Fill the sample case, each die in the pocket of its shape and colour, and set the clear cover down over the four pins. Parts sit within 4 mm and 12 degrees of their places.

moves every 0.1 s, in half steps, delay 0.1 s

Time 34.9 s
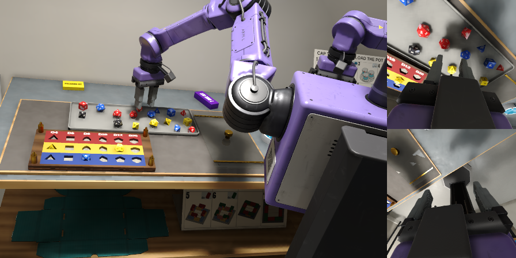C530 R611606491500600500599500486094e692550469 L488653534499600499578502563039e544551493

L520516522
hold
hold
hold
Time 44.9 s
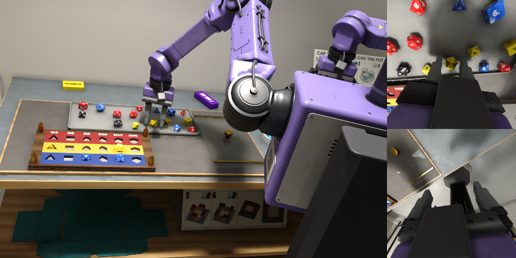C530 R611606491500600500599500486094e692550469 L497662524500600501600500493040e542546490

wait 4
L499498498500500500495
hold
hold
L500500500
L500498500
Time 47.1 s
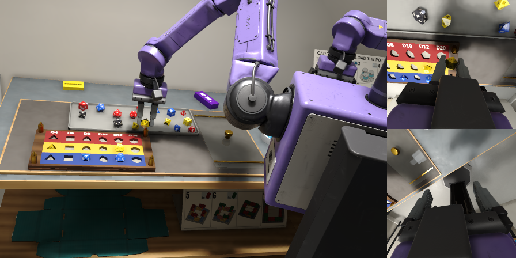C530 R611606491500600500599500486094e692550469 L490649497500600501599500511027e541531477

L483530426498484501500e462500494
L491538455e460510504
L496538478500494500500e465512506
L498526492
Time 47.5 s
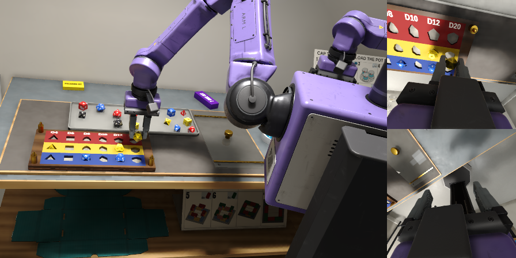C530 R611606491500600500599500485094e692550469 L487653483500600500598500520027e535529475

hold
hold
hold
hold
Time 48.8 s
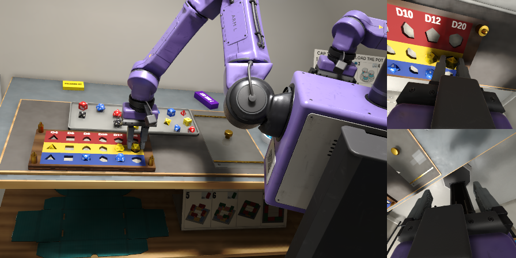C530 R611606491500600500599500486094e692550469 L486660482500600500597500522027e529533477

hold
hold
hold
hold
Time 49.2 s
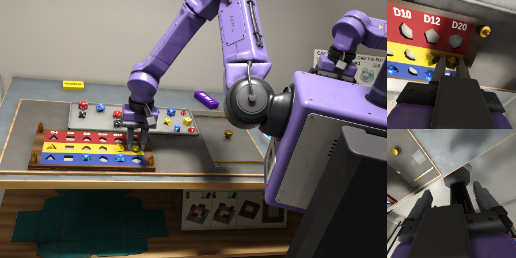C530 R611606491500600500599500486094e692550469 L486661482500600500597500522027e527533477

L502500499500500500510
L502500499500500500507
hold
hold
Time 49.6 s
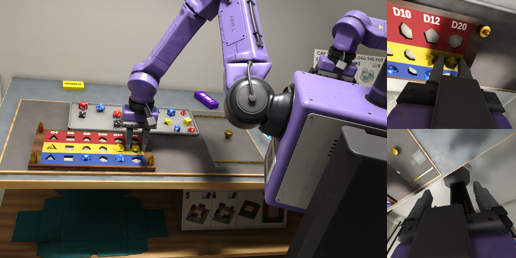C530 R611606491500600500599500485094e692550469 L486661482500600500597500522034e527533477

L500492500
L500482500
L502466504500502500500
L504448509500506500500
L511446528500514500500
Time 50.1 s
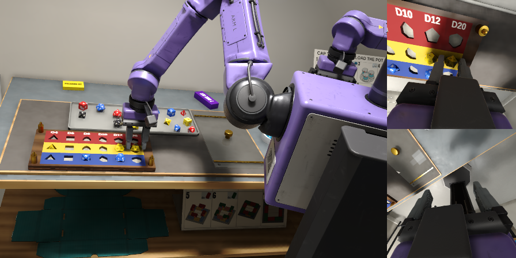C530 R611606491500600500599500486094e692550469 L486659483500600500598500522034e529532476

L522456554500526500500
L535474581500534500500e556504515
L544488603500540500500
L549496618500540500500
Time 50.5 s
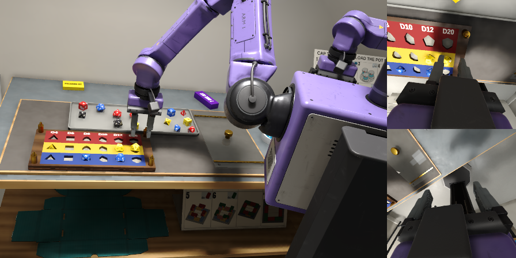C530 R611606491500600500599500485094e692550469 L489652489500600501599500511034e538530475

L552500624500542500500
L555500625500542500500
L555500625500542500500e535532530
L554502623500542500500e531536531
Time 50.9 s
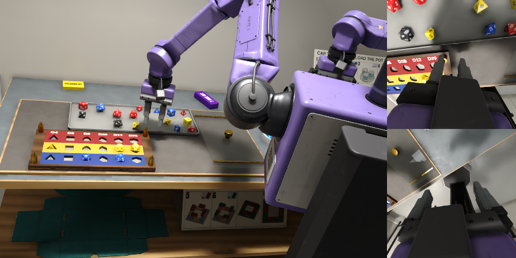C530 R611606491500600500599500486094e692550469 L497652508500600500599500489034e545533480

L551508617502542499500e523540533
L545516600502538499500
L533524575502532499500
L521522548502522499500
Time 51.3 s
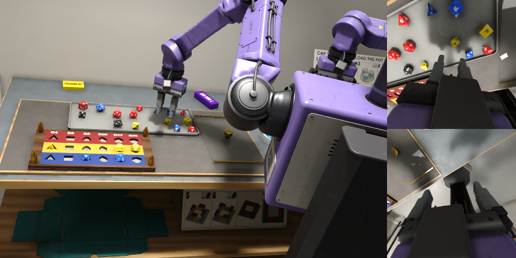C530 R612606491500600500599500486094e692550469 L505653527500600500594500466034e549539485

L510514524
L505506511
L502502504500502500500
hold
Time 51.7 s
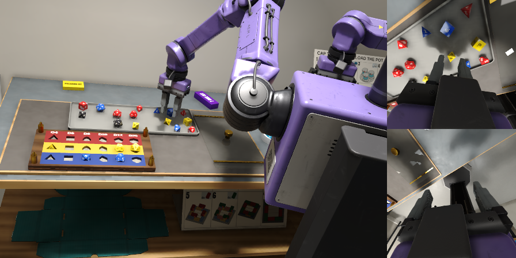C530 R611606491500600500599500486094e692550469 L508655533500600500591500458034e549543488

hold
hold
L499510498
L499520498
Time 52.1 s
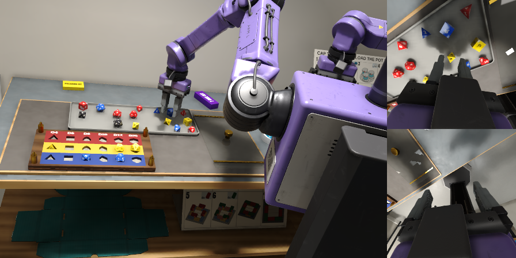C530 R611606491500600500599500485094e692550469 L508656533500600500590500457034e549543488

L499530498
L500534500
L500530500
L502524499
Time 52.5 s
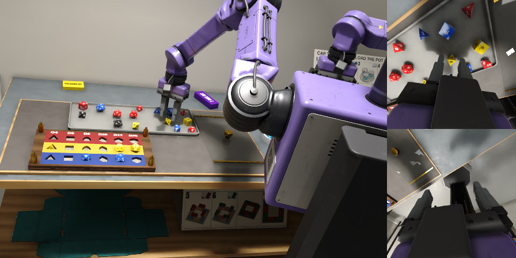C530 R611606491500600500599500486094e692550469 L508660533500600500590500457034e548545489

hold
hold
L500502500
L500500500500500500483
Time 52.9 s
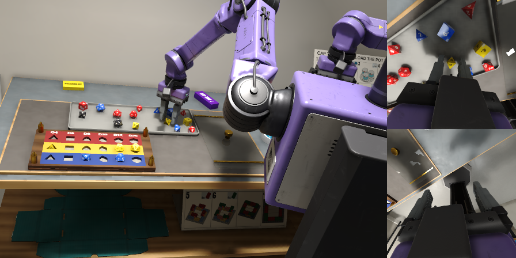C530 R611606491500600500599500486094e692550469 L508662533500600500590500457034e547546490

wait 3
L500500500500500500495
hold
hold
L500488500
L499474498
L496450496500498500500
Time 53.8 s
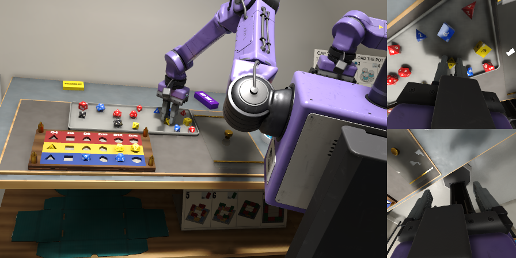C530 R611606491500600500599500486094e692550469 L508662533500600500590500457020e547546490

L489432487500494500500e514462473
L472432469500488500500e507458470
L453444450500480500500
L433466428500474500500
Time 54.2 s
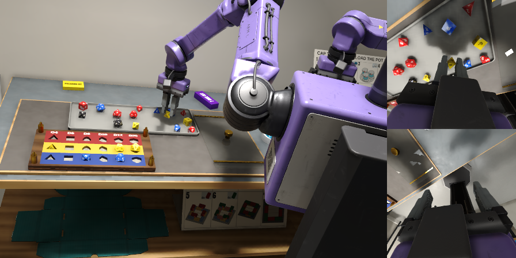C530 R611606491500600500599500485094e692550469 L506653531500600500592500460020e549541487

L416482412500470500500
L407494401500470500500
L402498397500470500500e445486483
L402500397498470501500
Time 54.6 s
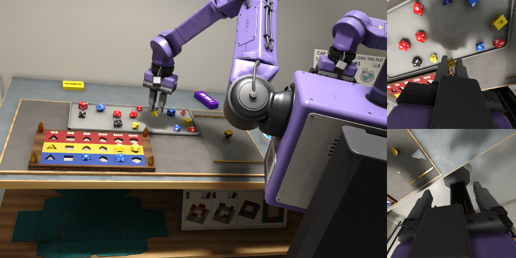C530 R611606491500600500599500486094e692550469 L495649519500600501596500474020e543536482

L402500397498470501500
L402500397498470501500
L402502397500470500500
L402502397500468500500
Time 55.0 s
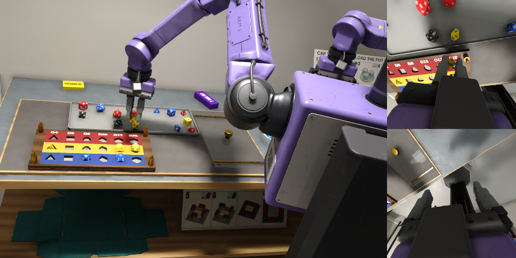C530 R612606491500600500599500486094e692550469 L479649503500600500599500490020e533534479

L404502396500468500500e432506480
L406500399498470501500
L413502405498470501500
L428514422498474501500
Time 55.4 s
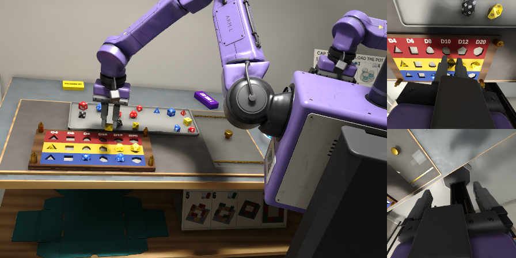C530 R611606491500600500599500486094e692550469 L463649487501600501600499507020e522535476

L444530441498478501500
L467538465499484503500
L482538482
L495526494
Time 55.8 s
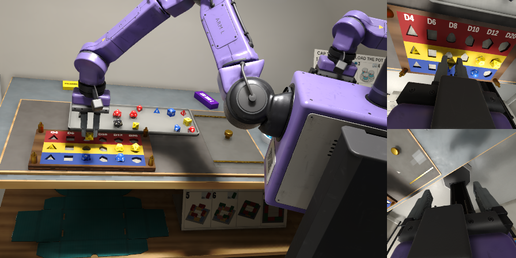C530 R611606491500600500599500486094e692550469 L453653476500600500598500520020e512538474

hold
hold
hold
L500510500502502499500
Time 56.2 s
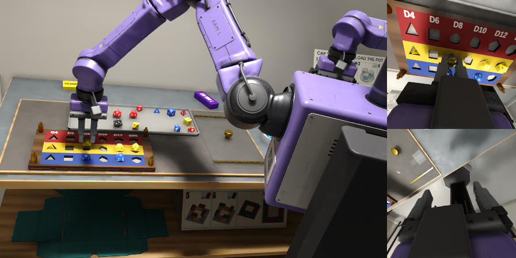C530 R611606491500600500599500485094e692550469 L453656475499600500598501522020e510540474

L501518502
L501522502
L501520502
L502518499
